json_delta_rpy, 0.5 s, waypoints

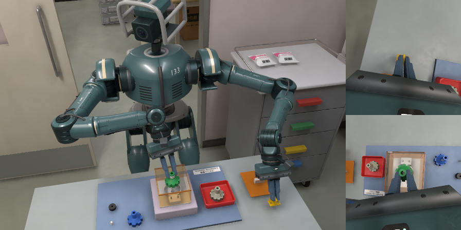R 459 -20 142, 46 13 -88, 26 -97 -1, 16. L 564 327 59, 52 0 -86, 0 -100 1, 5. Base. Camera 1170 -105 927, -79 11 -60, 17 99 -3

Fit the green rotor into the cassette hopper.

{"right": {"position": {"x": 0.2, "y": -0.3, "z": -17.4}, "rotation": {"roll": -0.1, "pitch": 0.0, "yaw": 0.0}, "grip": 0.00}, "left": {"position": {"x": 0.0, "y": 0.1, "z": 0.0}, "grip": 0.00}, "base": {"forward": -0.1, "left": 0.0, "turn_left": 0.0}}
